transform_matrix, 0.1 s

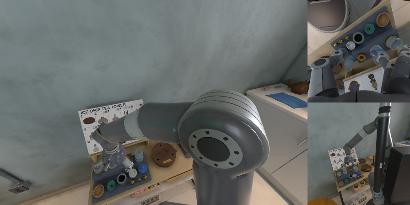R 283 387 182, 0 1 -100, 15 99 1, 70, tips 0 -48 176, 30 122 159, 0 45 178, -30 122 159. Base. Camera 28 167 811, 81 9 -58, 12 -99 0
matrix: -0.989 0.150 0.005 0.283 0.150 0.989 0.012 0.387 -0.003 0.013 -1.000 0.182; gripper: 0.070; thumb: 0.000 -0.048 0.176; index: 0.030 0.122 0.159; middle: 0.000 0.045 0.178; ring: -0.030 0.122 0.159
base: 0.000 0.000 0.000

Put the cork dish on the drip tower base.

matrix: -0.987 0.162 0.004 0.256 0.162 0.987 0.024 0.431 0.000 0.024 -1.000 0.170; gripper: 0.069; thumb: 0.000 -0.047 0.176; index: 0.030 0.125 0.157; ring: -0.030 0.125 0.157
base: 0.000 0.000 0.001
